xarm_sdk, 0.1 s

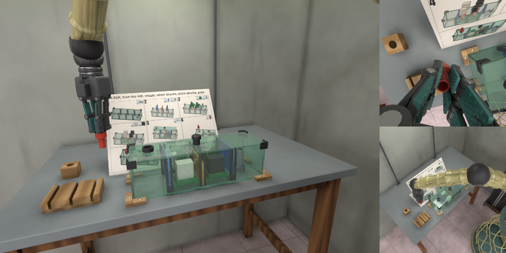R 808 -325 188, 1 0 -100, -100 -3 -1, 13. Base. Camera 337 138 341, 34 -90 -27, -94 -34 -3
arm.set_servo_cartesian([808.3, -324.7, 188.3, -179.7, 0.0, -88.0])
arm.set_gripper_position(100)
base.move(0.0, 0.0, 0.0)

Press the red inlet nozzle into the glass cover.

arm.set_servo_cartesian([760.1, -327.3, 204.1, -180.2, 0.0, -88.0])
arm.set_gripper_position(0)
